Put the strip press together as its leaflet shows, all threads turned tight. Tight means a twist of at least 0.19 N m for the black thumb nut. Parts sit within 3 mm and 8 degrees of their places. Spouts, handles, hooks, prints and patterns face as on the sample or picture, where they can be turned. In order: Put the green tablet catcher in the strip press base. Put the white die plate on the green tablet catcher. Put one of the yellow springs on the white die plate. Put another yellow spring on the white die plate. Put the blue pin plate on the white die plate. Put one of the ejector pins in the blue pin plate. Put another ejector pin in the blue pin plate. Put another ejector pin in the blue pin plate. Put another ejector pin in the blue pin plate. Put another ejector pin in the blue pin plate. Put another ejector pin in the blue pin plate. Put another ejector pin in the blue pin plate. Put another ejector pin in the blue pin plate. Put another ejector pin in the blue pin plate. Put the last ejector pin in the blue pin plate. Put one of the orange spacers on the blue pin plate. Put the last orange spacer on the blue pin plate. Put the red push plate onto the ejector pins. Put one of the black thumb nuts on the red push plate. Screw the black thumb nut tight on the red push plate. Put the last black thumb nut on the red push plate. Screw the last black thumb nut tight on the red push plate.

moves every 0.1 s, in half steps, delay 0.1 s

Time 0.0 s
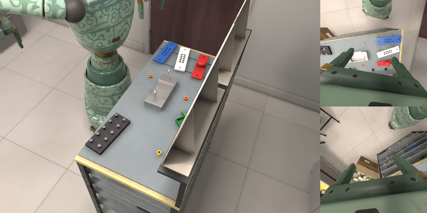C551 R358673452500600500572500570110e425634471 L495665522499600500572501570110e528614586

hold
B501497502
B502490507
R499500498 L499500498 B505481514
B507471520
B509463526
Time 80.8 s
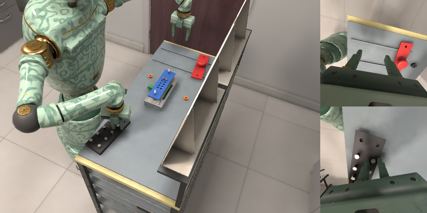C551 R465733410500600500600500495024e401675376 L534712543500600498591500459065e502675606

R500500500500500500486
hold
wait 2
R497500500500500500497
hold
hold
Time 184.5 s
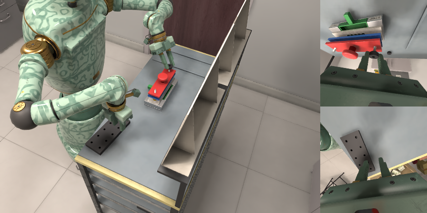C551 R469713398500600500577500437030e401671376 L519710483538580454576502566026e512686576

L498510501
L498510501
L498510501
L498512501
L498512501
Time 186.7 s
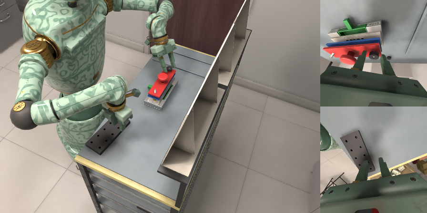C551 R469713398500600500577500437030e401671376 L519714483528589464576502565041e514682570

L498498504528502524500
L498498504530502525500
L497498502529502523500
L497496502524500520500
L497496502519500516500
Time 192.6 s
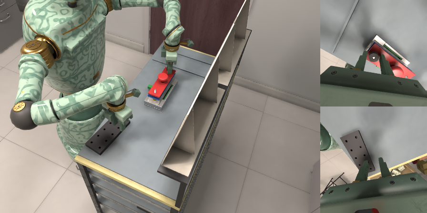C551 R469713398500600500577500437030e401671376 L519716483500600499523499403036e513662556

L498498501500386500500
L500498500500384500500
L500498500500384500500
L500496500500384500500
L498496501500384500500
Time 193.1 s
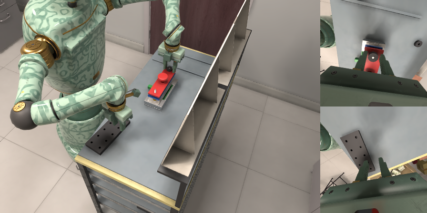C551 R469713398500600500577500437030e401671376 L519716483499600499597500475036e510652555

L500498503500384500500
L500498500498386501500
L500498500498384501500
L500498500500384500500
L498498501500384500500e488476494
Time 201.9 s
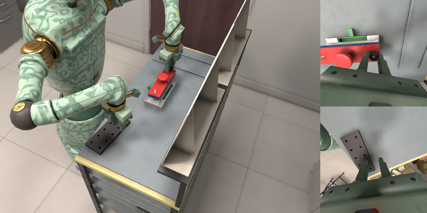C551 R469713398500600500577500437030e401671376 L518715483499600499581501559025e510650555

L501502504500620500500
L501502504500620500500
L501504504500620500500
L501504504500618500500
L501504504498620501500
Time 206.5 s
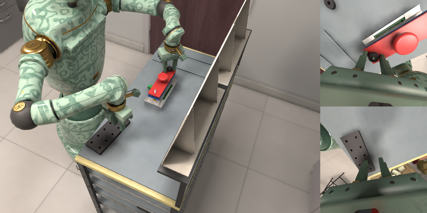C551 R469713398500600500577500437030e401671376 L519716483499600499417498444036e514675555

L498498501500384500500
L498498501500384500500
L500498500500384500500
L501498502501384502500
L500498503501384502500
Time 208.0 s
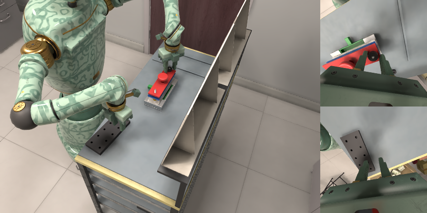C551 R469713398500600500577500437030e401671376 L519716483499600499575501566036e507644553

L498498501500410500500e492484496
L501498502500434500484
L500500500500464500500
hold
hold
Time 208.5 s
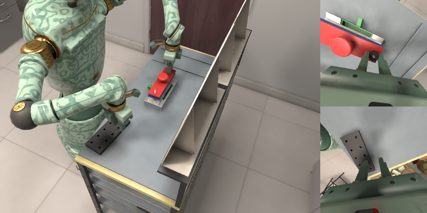C551 R469713398500600500577500437030e401671376 L518716483499600499521502598026e506641552

L500500503500506500500
L500500503500524500492
L500500503500546500500
L500500503500574500500
L500500503500596500500
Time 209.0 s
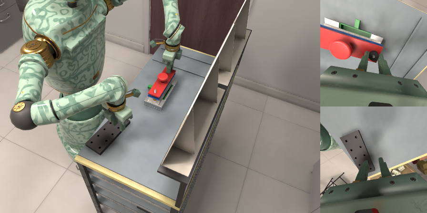C551 R469713398500600500577500437030e401671376 L518716483499600499544502590026e507644553

L500500503500606500500
L500502503500608500500
L501502504499608498500
L501502504499608498500
L501502504500608500500
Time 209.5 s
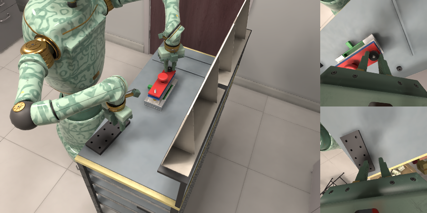C551 R469713398500600500577500437030e401671376 L518716483499600498599501513026e511655556

L501502504500604500500
L502502506500586500500
L504502505500566500500
L504502505500560500500
L504502505500562500500
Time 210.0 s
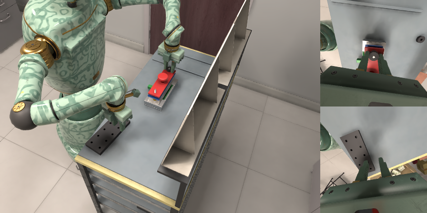C551 R469713398500600500577500437030e401671376 L518716483499600498579500439026e513662556

L504502505499562498500
L504504505499562498500
L502504503499562498500
L504504502499562498500
L504504502499564498500
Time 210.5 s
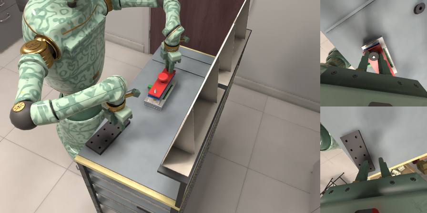C551 R469713398500600500577500437030e401671376 L518716483499600499532499405026e513668556

L504504502499562498500
L504504502499562498500
L504504502499562498500
L503504500499564498500
L503504500497562500500
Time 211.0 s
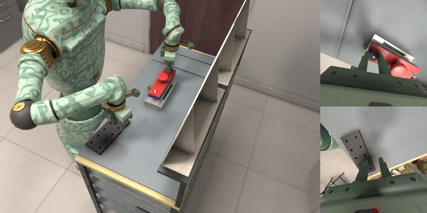C551 R469713398500600500577500437030e401671376 L518716483499600499475499403026e514673555

L503504500497562500500
L503504500497562500500
L502504499498564501500
L502504499498564501500
L502504499498562501500
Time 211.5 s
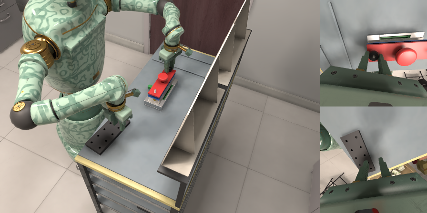C551 R469713398500600500577500437030e401671376 L518716484499600499426499433026e514678554

L500504497498562501500
L500504497498564501500
L500504497498562501500
L500504497498548501500
L500500500500488500500
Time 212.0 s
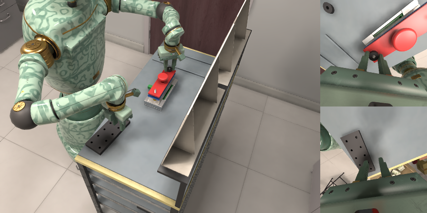C551 R469713398500600500577500437030e401671376 L519715484499600499402499481026e513682553

hold
hold
hold
hold
L500500500500514500500
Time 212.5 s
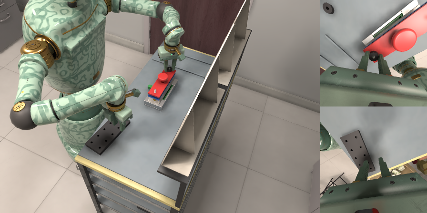C551 R469713398500600500577500437030e401671376 L519716484499600499404499472026e513681553

L500500500500528500500
L500500500500524500500
hold
hold
L500500500500504500513
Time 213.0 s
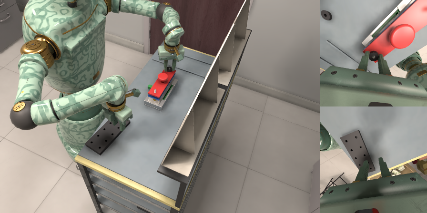C551 R469713398500600500577500437030e401671376 L519716484499600500401499484026e513682552

hold
hold
L498498501
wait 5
L500500503
hold
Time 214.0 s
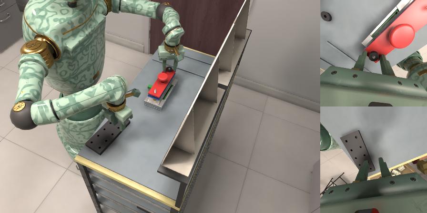C551 R469713398500600500577500437030e401671376 L519716484499600500401499486039e513682553

hold
hold
L500484500500498500500
L500472500499494498500
L502476499496482498500
L504484499494472499500
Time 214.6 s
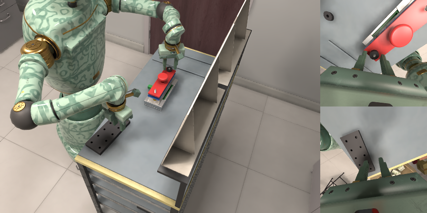C551 R469713398500600500577500437030e401671376 L519712484500600499402500482039e513679553

L507490500493466497500
L507490500495464496500
L509490499493464497500
L509492499493464497500
L512494499492462499500
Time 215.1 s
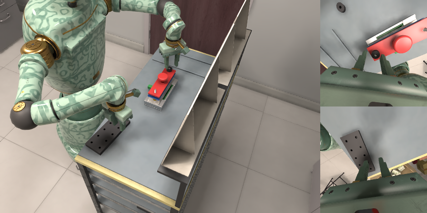C551 R469713398500600500577500437030e401671376 L521710483503600493413499451039e514676556

L512496499493462500500e500502507
L514498499493464500500
L513500498492464499500
L513500501492464499500
L512500499493464500500
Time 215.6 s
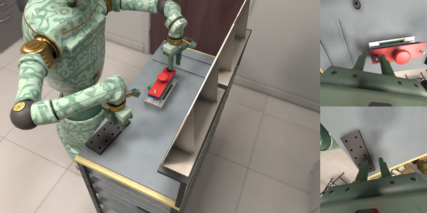C551 R469713398500600500577500437030e401670376 L525709483506599488435495424039e514676558

L512502499491464501500
L512504499491464501500
L512504499491464501500
L513504501491464501506
L512504499490464503500
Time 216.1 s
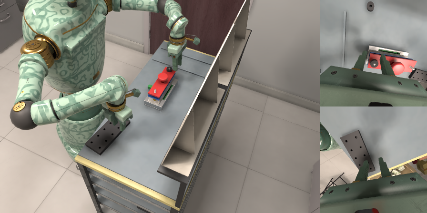C551 R469713398500600500577500437030e401670376 L529710482510598483464487408039e514677561

L512504499490464503500
L512504499491464504500
L510506500491464504500
L510506500490464503500
L512504499488464504500
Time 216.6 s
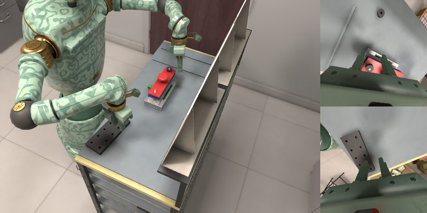C551 R469713398500600500577500437030e401670376 L532712482513597478498478403045e514678564

L510504497489466505500
L512506499489466505500
L510506500489466505500
L510506500487464507500
L512506499487464507500
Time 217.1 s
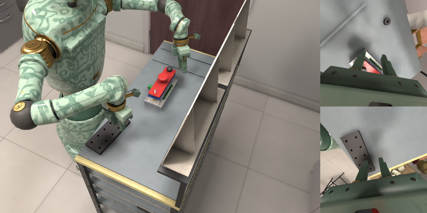C551 R469713398500600500577500437030e401670376 L535713482516595472531468410045e514679566

L510506497487466507500
L510506500487466507500
L510506500489466508500
L510506500489466508500
L509506499486466508500
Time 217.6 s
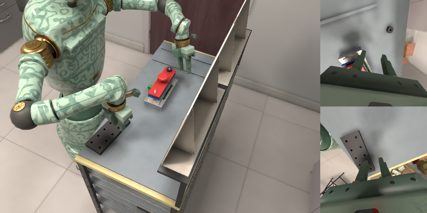C551 R469713398500600500577500437030e401670376 L538715481518592467560463430045e514681568

L509506499486466508500
L512506499487466509500
L512506499487466509500
L510506500487468509500
L509506499485468511500
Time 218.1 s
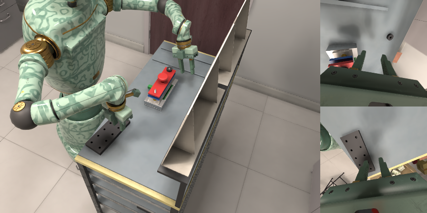C551 R469713398500600500577500437030e401670376 L541717481522590462582462458045e513683571

L509506499485468511500
L509506499485468511500
L510506500485466511500
L510506500485468511500
L510506500484468512500
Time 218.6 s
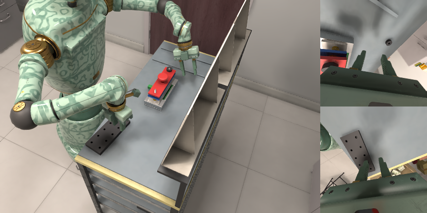C551 R469713398500600500577500437030e401670376 L544719480525587457594468490045e513685573

L509506499485468513500
L509506499485468513500
L512504499484470512500
L510506500484470512500
L510506500485470513500
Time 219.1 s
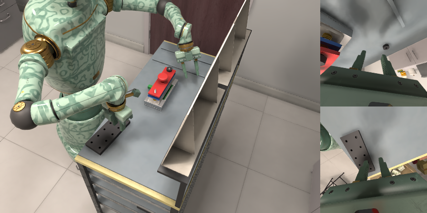C551 R469713398500600500577500437030e401670376 L547721480528583452596481522045e512688575

L509506499483470515500
L509506499483470515500
L510508500485474513500
L520514500489482508500
L532522499494488505500
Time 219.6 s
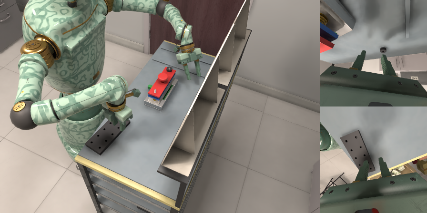C551 R469713398500600500577500437030e401670376 L550723480530580448588499548045e511691576

L543532498497494502500
L552534500
L543524501
L528510502
L513502501
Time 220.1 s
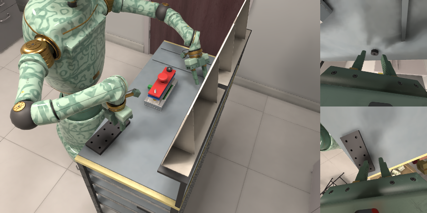C551 R469713398500600500577500437030e401670376 L562731479530579447586501551045e511694571

L503500500
hold
hold
L505502489
L506506478500498500500
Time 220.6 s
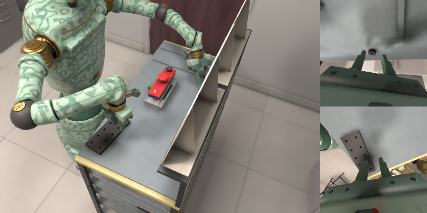C551 R469713398500600500577500437030e401670376 L563731478531579447586501551045e511694570

L508512477500496500500
L508516480
L508518484500498500500
L506516488
L504512492
